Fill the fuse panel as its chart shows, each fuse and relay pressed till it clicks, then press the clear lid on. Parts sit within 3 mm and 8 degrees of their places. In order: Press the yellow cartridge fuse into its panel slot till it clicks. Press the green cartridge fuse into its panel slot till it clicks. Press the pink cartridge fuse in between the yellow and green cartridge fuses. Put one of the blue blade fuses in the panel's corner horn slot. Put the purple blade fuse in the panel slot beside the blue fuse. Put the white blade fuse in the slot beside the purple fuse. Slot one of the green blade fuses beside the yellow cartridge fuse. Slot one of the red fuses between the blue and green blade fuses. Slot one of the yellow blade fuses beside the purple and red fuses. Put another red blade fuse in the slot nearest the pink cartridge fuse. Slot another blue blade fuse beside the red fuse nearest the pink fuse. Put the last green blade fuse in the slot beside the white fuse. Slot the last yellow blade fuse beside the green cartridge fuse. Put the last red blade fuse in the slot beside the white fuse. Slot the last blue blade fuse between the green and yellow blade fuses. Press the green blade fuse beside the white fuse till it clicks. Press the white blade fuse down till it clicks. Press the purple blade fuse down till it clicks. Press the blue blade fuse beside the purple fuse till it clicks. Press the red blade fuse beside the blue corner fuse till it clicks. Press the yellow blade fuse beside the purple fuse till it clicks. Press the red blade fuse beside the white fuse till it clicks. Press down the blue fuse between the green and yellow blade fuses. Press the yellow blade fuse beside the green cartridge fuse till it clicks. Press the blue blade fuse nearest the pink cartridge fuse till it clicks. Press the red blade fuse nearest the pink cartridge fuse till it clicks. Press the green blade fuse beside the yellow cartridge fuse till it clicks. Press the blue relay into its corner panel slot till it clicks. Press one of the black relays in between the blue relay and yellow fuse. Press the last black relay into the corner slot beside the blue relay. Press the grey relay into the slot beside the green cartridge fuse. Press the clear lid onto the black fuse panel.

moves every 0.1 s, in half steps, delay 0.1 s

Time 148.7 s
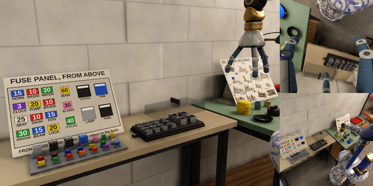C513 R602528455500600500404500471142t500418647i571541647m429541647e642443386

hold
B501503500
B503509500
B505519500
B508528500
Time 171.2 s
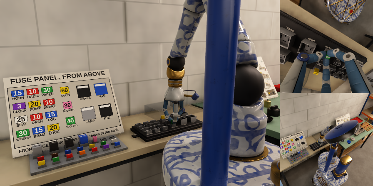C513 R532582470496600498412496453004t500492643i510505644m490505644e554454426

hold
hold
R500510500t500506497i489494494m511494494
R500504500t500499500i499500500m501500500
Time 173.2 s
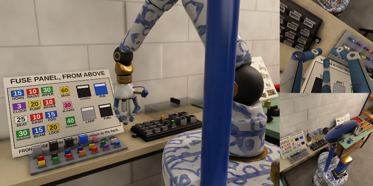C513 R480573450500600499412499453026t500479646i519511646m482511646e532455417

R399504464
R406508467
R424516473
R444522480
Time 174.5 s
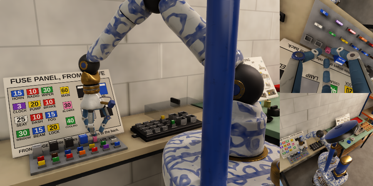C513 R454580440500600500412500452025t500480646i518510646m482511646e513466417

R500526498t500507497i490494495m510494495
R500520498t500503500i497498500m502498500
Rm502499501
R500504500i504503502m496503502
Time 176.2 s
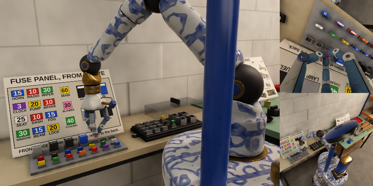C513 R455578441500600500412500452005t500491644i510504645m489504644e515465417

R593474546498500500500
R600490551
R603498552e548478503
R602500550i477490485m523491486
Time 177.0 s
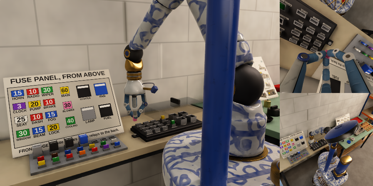C513 R494571461499600500412499452005t500491644i510505645m490505645e538454418

R600500549
R598502549
R591506547
R575518538
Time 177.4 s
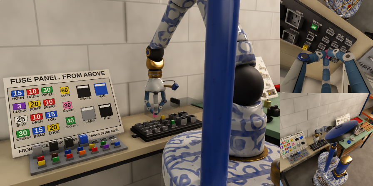C513 R515571472499600500412499452005t500491644i510505645m490505645e547453421

R556526528t500513492i476490484m523490484
R530528516
R510522506
R502514500
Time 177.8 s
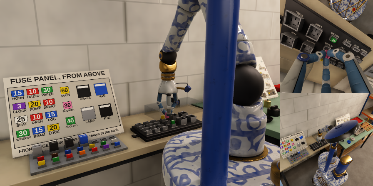C513 R527576478499600500412499452005t500491644i510505645m490505645e551455426

hold
R500500500
hold
hold
hold
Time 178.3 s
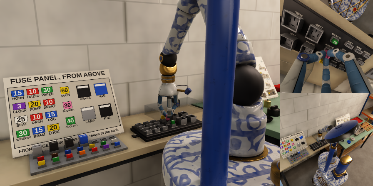C513 R528578478500600500412500452005t500491644i510505645m490505645e550455427

R500504500497500505500
R502506500494502510500
R502508500
R500506500
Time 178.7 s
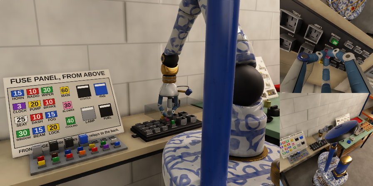C513 R528579478496600498412495453005t500491644i510505645m490505645e552456428

R500508500
R500508500t500513493i476491484m524491484
hold
hold
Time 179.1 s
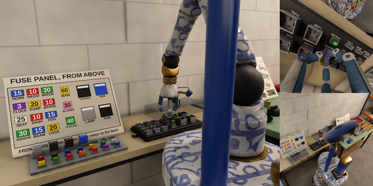C513 R528580478496600498412495453005t500491644i510505645m490505644e552456429

hold
R500508500
R500514500
R500516500
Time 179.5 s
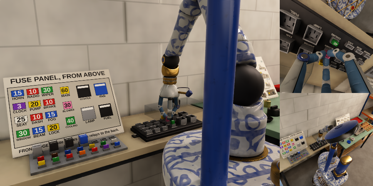C513 R528580478495600498412495453005t500491644i510505645m490505644e552456429

R500518500
R498522500
R498524499t500514491i478489485m521489485
hold
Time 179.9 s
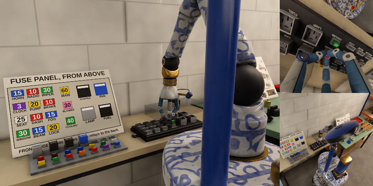C513 R528582478495600498412495453004t500492644i510505644m490505644e552457431

R500516500
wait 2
R500510500t500507497i488494494m511494494
R500504500t500500501i499500500m501500500
R500500500t500499500i501500500m500501500
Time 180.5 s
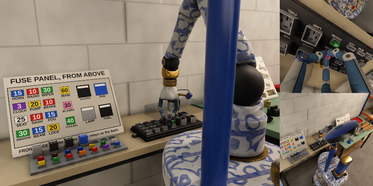C513 R528582478495600498412495453005t500492644i510504644m490505644e552457431

R500496500t500498500i501501500m499501500
R500490500t500498499i501501499m499501499
R500482498t500498499i501501499m498501499
R497474497t500497500i502502500m497502500
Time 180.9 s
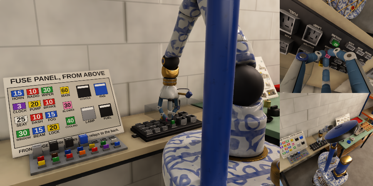C513 R528580478496600498412495453010t500489643i513505644m487506644e552456429

R490468492500502500500t500496501i503502501
R477472481500516500500t500494502i503503502m497503502
R466478469500530500500t500494502i503503501m497503502
R458484461500538498500t500495502i503503501
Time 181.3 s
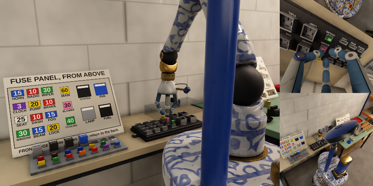C513 R523574474495600498407495463020t500483645i516508646m484509645e551453423

R453490458500538498500t500497501
R451494456498538499500t500498501m499501501
R453498456498540500500i501501501
R453500456500540500500
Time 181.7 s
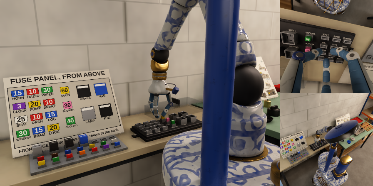C513 R514573465496600499401496491025t500480646i518510646m482510647e546451417

R450500454500540500500
R451500456500538498500
R451500456498538499500
R451500456498540500500
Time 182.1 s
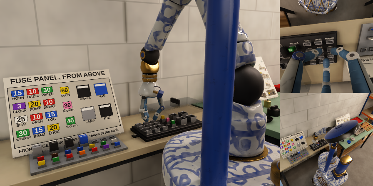C513 R505573457497600500401497515026t500479647i519510647m482510647e542451414

R451500456500540500500
R451500456500540500500
R451498456500540500500
R451500456500540498500
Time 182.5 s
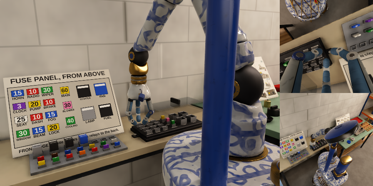C513 R493573446498600500412498547026t500479647i519510647m482510647e536450408

R451500456498540499500
R451502456498538500500
R453502458500538500500
R458506461500536500500e470508476
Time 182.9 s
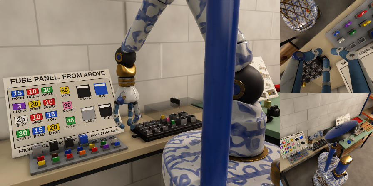C513 R484573438499600500426499567026t500479647i519510647m482510647e532451406

R463510465500534500500e471510480
R469514472500532500500
R474516477500530500500
R484520485500522500500
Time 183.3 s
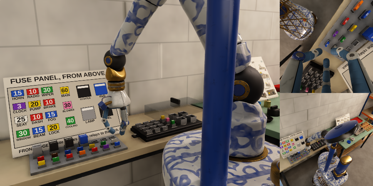C513 R476576431500600500445500583026t500479647i519510647m482510647e526453402

R492520492500514500500
R495516497
R500510498
R500504500
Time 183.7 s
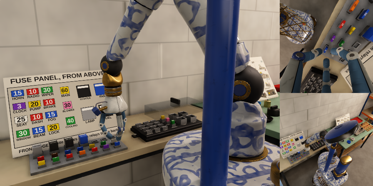C513 R475579429500600500452500588026t500479647i519510647m482510647e522455402

hold
hold
R500514502t500505500i495497500m505497500
R500526502
R500528502t500505500i495497500m505497500
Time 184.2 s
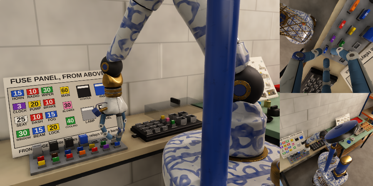C513 R475582429500600500452500588021t500482647i517509647m484509647e520457403

R502522501t500505500i494497500m505497500
Rt500505500i495497500m505497500
R500504500t500505500i494497500m505497500
Rt500501500
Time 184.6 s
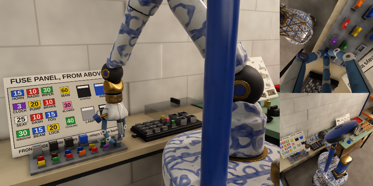C513 R475585430500600500452500588009t500487647i511506648m489506647e518458404

R500500500t500506497i492495495m508495495
Rt500512493i486491489m514491489
Rt500517490i482488486m518488486
Ri486489489m515489489
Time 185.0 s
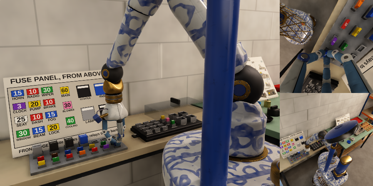C513 R475585430500600500452500588002t500488647i506505645m494505645e518458404

Ri484489488m516489488
hold
R500496500
R500482500
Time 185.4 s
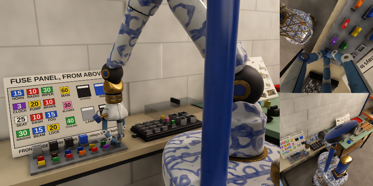C513 R475585429500600500452500588001t500489646i506505645m494505645e518458404

R503464503
R512448524
R522442550
R532456577
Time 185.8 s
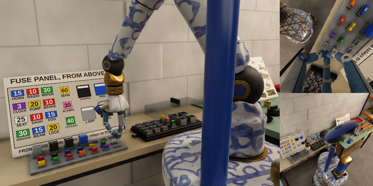C513 R476577433500600500452499588001t500489646i506505645m494505645e522455403

R540476591
R546492600
R546498602
R546502600
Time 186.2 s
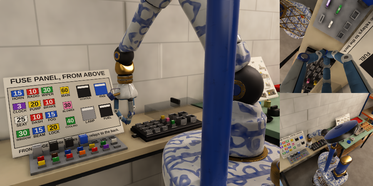C513 R485572453500600500452500588001t500489646i506505645m494505645e528454409

R542506593
R534514576
R526522558
R514526532
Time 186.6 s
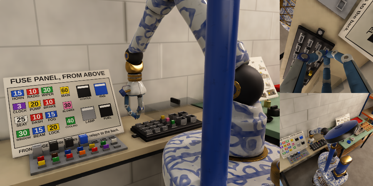C513 R493575470500600500452500588001t500489646i506505645m494505645e529458419

R505524511t500515492
R500514500
hold
hold
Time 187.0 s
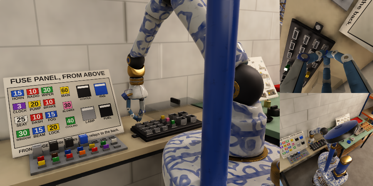C513 R494579473500600500452500588001t500489646i506505645m494505645e527461423

hold
R499504496
R501508494
R501510496
R500508498
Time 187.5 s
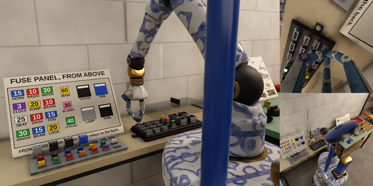C513 R494580472500600500452500588001t500489646i506505645m494505645e527461423

R500510500
R500512500
R502514500
R502514500i484489488
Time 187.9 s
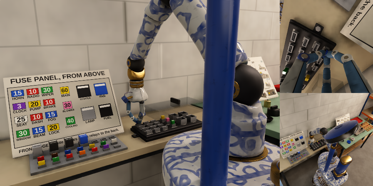C513 R494582472500600500452500588001t500489646i505505645m494505645e526462424

R502514500
hold
hold
R500506498t500512494i488491492m512492492
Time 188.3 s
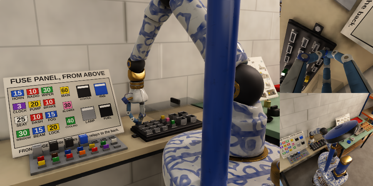C513 R494582472500600501452499588001t500489646i505505645m495505644e526462424

R500504498t500504498i496497497m504497497
R500500500t500499500i501500500m499500500
R500494500t500499500i501500500m499500500
R500482500t500498500i502500500m499500500
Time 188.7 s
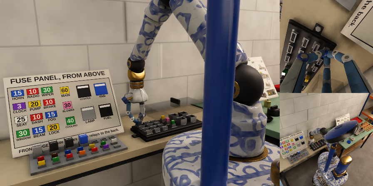C513 R494582472500600500452500588004t500488646i506506645m493506645e526462424

R499468494t500498500i502501500m498501500
R485460473t500495500i506503500m495503500
R469462448t500493500i509504501m492504501
R456474428m492503501
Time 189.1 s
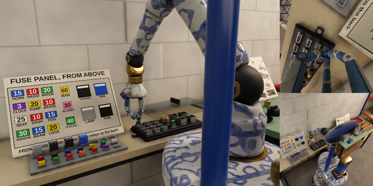C513 R492576469500600501452499588012t500484646i510508645m490508645e528459420

R450486417i506502501m494502501
R445496412m496501501
R446500410
R446500410
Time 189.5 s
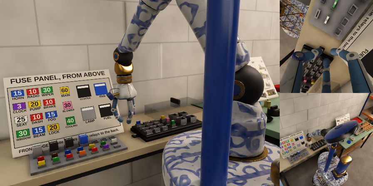C513 R480573449500600501452499588025t500480646i517510646m483510646e526455409

R447500412
R450506417
R453512423
R463520439
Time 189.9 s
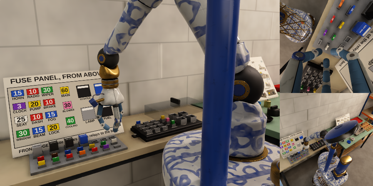C513 R469574431500600501452500588025t500480646i518510646m482510646e521455402

R473524457
R484526477
R494522491
R500512498
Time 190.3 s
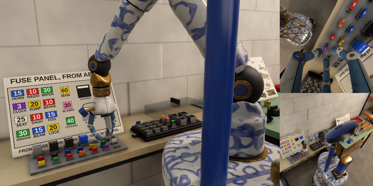C513 R465579424500600500452500588025t500480646i518510646m482510646e518457400

hold
hold
hold
R500514500t500502500i498499500m502499500
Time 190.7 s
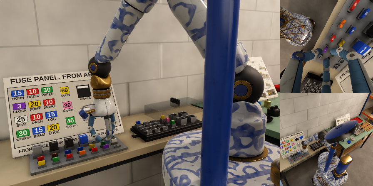C513 R465580424500600500452500588025t500480646i518510646m482510646e517458401

R500526500t500504500i496498500m504498500
R500528500500502500500t500504500
R500520500t500504500i496498500m504498500
R500510500t500504500i496498500m504497500
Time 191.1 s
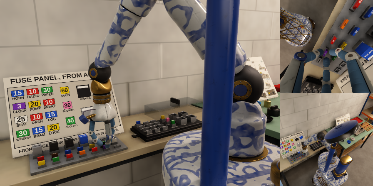C513 R465585424500600500453500588017t500484646i514508646m486508647e514460402

Rt500504500i496498500m504497500
R502500500t500504500i496497500m504497500
Rt500504500i496497500m505498500
Rt500499500i500499500m505497500
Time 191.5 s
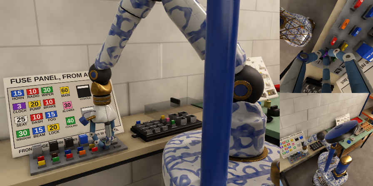C513 R465585424500600500453500588009t500487647i511507647m489506647e514460402

Rt500505497i493496496m507496496
Rt500512493i486491490m513492490
Rt500517490i481488486m517489486
Rt500516491i485490489m514489489
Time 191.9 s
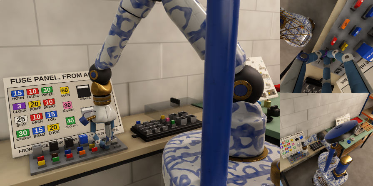C513 R466586424500600500453500588001t500489646i506505644m495504645e514460402

R500498500t500510495i490493494m510493493
R500484500
R503468503
R512450516
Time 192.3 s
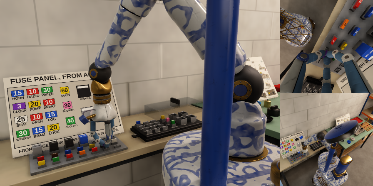C513 R466583424500600500453500588002t500488646i506505645m495505645e514460402

R526442533
R544454555t500511494i489492492m511492492
R558474573t500513494i487491491m513491491
R562490580t500511495i489492493m511492492
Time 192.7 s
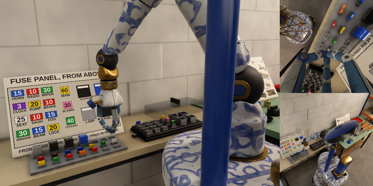C513 R472573433500600500453500588002t500488646i506505645m495505645e523455402

R564496582t500510495i490493493m510493493e520496526
R565498583e517500527
R564500582
R561504578
